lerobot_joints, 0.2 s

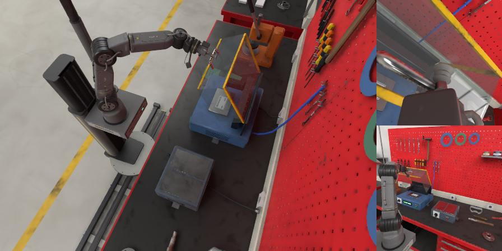R joints -38 9 2 91 -79 40 28, 592 276 485, 97 -1 -25, 21 -50 84, 40. Torso joints 550. Base. Camera 762 -509 1293, -18 43 -88, 93 36 -1
{"j1.pos": -37.9, "j2.pos": 9.5, "j3.pos": 1.6, "j4.pos": 90.5, "j5.pos": -79.2, "j6.pos": 39.5, "j7.pos": 27.9, "grip.pos": 100, "t1.pos": 550.3, "forward.pos": 0.0, "left.pos": 0.0, "turn_left.pos": 0.0}

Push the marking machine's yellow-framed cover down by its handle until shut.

{"j1.pos": -40.0, "j2.pos": 7.0, "j3.pos": 1.9, "j4.pos": 100.3, "j5.pos": -87.0, "j6.pos": 41.1, "j7.pos": 39.1, "grip.pos": 100, "t1.pos": 550.2, "forward.pos": 0.0, "left.pos": 0.0, "turn_left.pos": 0.0}
